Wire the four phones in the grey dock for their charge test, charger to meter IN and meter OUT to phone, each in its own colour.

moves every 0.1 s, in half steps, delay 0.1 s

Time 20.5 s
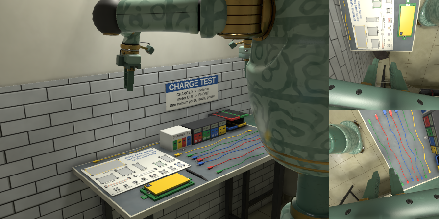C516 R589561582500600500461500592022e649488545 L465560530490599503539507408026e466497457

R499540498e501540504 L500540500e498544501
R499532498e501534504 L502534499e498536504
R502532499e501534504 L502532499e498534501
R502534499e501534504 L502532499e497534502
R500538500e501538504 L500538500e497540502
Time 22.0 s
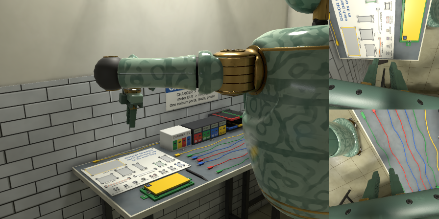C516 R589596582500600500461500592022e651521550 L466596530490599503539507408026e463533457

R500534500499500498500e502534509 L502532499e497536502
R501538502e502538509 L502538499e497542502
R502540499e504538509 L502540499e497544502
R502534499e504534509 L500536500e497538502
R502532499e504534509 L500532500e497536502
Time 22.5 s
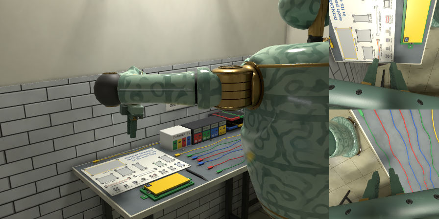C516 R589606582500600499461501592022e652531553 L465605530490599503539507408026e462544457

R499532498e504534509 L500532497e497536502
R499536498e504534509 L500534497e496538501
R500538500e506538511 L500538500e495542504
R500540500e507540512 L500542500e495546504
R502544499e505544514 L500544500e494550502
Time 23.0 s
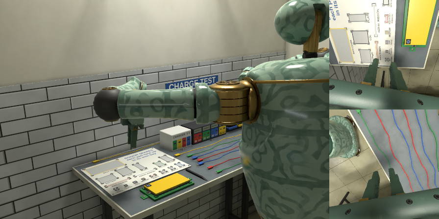C516 R589615582500600499461501592022e653541555 L465615530490599503539507408026e461554457

R502544499e507544512 L502542499e494550502
R500542500e505542514 L502542499e496548501
R500536500e505538514 L500536497e496546501
R502528499e508536514 L500530497e496546501
R500522497e508530511 L500522500e496536501
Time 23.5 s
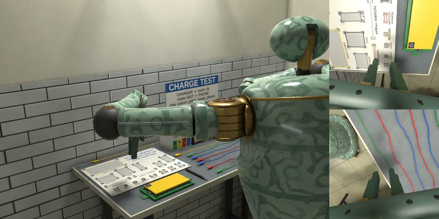C516 R589628582500600499461501592022e655552559 L465627530490599503539507408026e460568457

R500514497501500502500 L502516499e498524504
R500508497 Le500514503
R500502497
hold
hold
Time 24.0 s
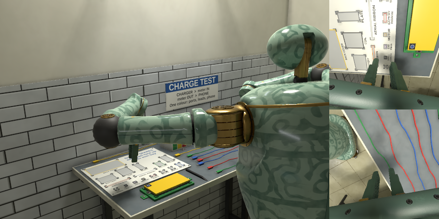C516 R589630582500600500461500592022e656557560 L466629530490599503539507408026e459574457

hold
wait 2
B501498501
B503496502
B505493502
B508490503
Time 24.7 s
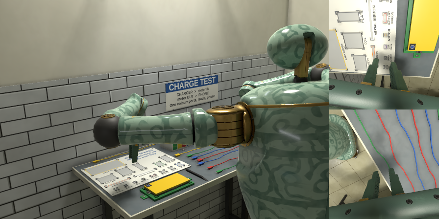C516 R589630582500600500460500592022e656557561 L466630530490599503539507408026e460574457

B510488504
B511485506
B512483506
B514481507
B516478508
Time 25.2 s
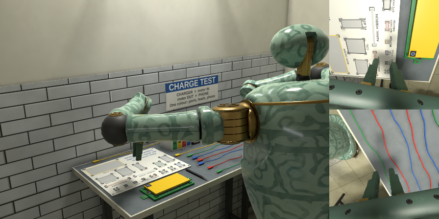C516 R592630589500600500459500591022e660557569 L470630535490599503541507409026e465574462

B518476509
B520475509
B521473509
B521471510
B523470511
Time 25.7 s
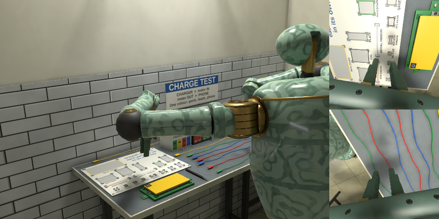C516 R597630602500600500456500590022e665557584 L477630544490599502544507410026e474574471

B524469512
B525468512
B525466512
B525466512
B526466512
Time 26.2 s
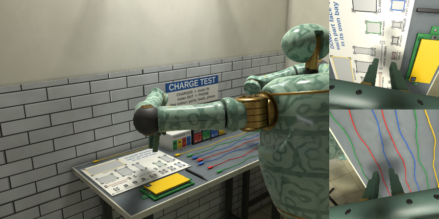C516 R603630619500600500452500588022e672557604 L485630556489599502547507412026e486574482

B526466512
R500500500 B526465513
B526466513
B526466512
L499500498 B525467512
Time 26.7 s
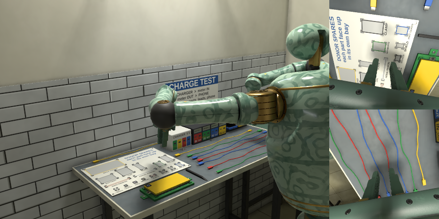C516 R610630638500600500448500585022e679557626 L495630569489599501552507415026e499574496

B524468512
B524469511
B523470511
B522471510
B520472510
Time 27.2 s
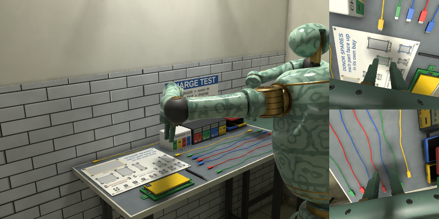C516 R614630653500600500445500583022e684557647 L501630580489599501555507417026e509574509

B519474509
B518477509
B516479508
B514481507
B513483506
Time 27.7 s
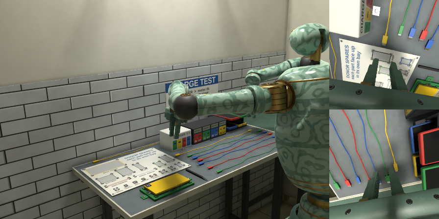C516 R617630669500600500441500581022e687557663 L508630591489599500558507419026e517574519

B511485505
B509488504
B507491503
B505493502
B503496502
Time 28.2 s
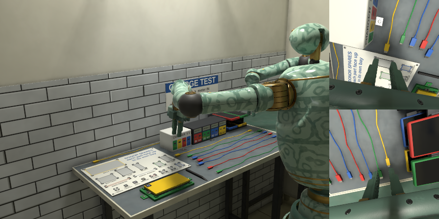C516 R619630677500600500440500580022e689557672 L511630597489599500559507420026e522574525

hold
hold
hold
hold
R500502500 L502500499
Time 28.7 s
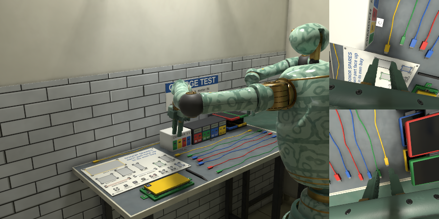C516 R618630677500600500440500580022e689557673 L511630598489599500560507420026e522574525

R500522503 L502512499497500502500
R500546503 L503528500496500505500
R499574506 L504554502493500510500
R499594508 L504574502488498514500
R499586506501498502500 L504582502487498515500
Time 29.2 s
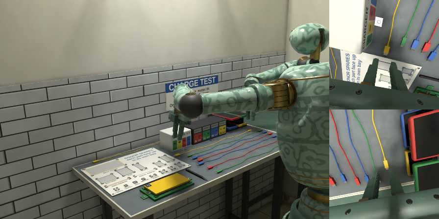C516 R618640678500600500440500580022e687563673 L511636598485599497560507420026e522575527

R500562503 L503578500488500514500
R502534499 L503558498494500509500
R502516499 L502536499
L500518500
L500508500
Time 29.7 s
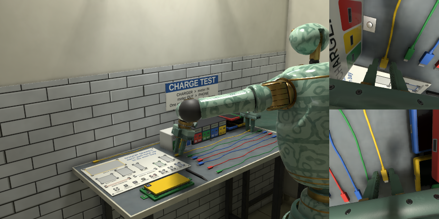C516 R618655679499600500439499579022e685572673 L512654598476596489560506420026e522582534

hold
hold
R500500500500500500478 L502498499500500500474
hold
hold
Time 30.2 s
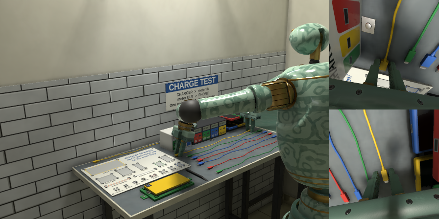C516 R618655679499600500439499579022e685572673 L512655598476596489559506420021e522582534

L500500500
hold
hold
R500490500 L500482500500502500500
R500480500500496500500 L503460500500508500500
R502476499500482500500 L509438506500518500500
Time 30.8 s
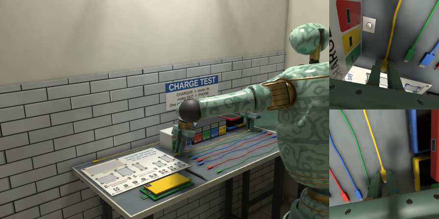C516 R618654679499600500439499579010e685572673 L512654598475596489559506419015e522582534

R502480499502470499500 L520426513500530500500
R500484500502464499500 L536430528499536498500
R500486500500464500500 L552446541497538500500
R500486500500462500500 L563466553497538500500
R500486500500462500500 L569484558499538498500
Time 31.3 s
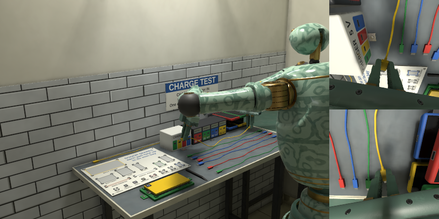C516 R618649679500600501421499561010e685568673 L519637604474596496535506407015e521576535

R502486499500462500500 L572494558500538500500
R502486499499462498500 L572498558500538500500
R501486502499464498500 L572498558500538500500
R500486500500464500500 L570498559499538498500
R500486500500462500500 L569498558499538498500
